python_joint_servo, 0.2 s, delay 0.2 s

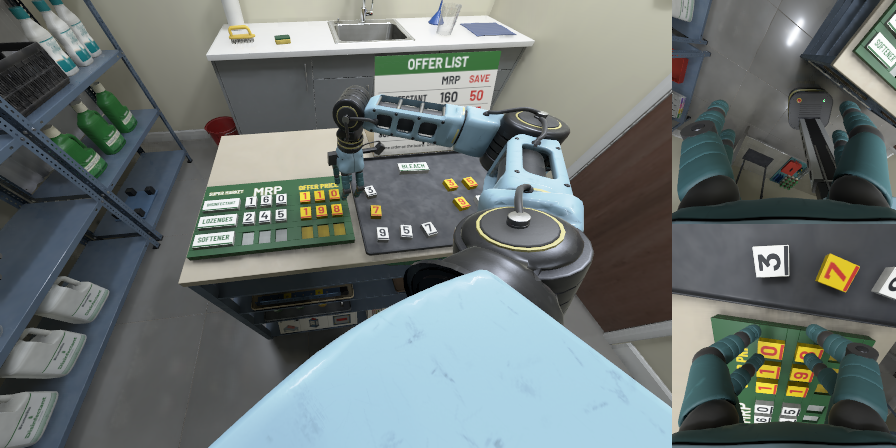R joints 65 76 -68 108 -96 89 54, 437 -363 73, 1 1 -100, -92 40 0, 46, tips 19 -31 131, 19 31 131, -19 31 131, -19 -31 131. L joints 133 52 -116 94 -64 97 -52, 472 272 277, 0 0 -100, 0 -100 0, 112, tips 19 66 131, 19 -66 131, -19 -66 131, -19 66 131. Torso joints 718. Base. Head -40 54. Camera 109 -47 528, 44 -37 -81, -64 -77 0
right.servo_j([1.140, 1.328, -1.184, 1.886, -1.677, 1.560, 0.950])
right.gripper.move(0.046)
right.move_thumb(0.019, -0.031, 0.131)
right.move_index(0.019, 0.031, 0.131)
right.move_middle(-0.019, 0.031, 0.131)
right.move_ring(-0.019, -0.031, 0.131)
left.servo_j([2.327, 0.905, -2.032, 1.639, -1.117, 1.700, -0.913])
left.gripper.move(0.112)
left.move_thumb(0.019, 0.066, 0.131)
left.move_index(0.019, -0.066, 0.131)
left.move_middle(-0.019, -0.066, 0.131)
left.move_ring(-0.019, 0.066, 0.131)
torso.move(0.718)
base.move(0.000, 0.000, 0.000)
head.move(-0.698, 0.948)

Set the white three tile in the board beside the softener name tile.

right.servo_j([1.067, 1.523, -1.191, 1.800, -1.621, 1.452, 0.658])
right.move_thumb(0.019, -0.032, 0.131)
right.move_ring(-0.019, -0.032, 0.131)
left.servo_j([2.325, 0.903, -2.033, 1.636, -1.118, 1.699, -0.915])
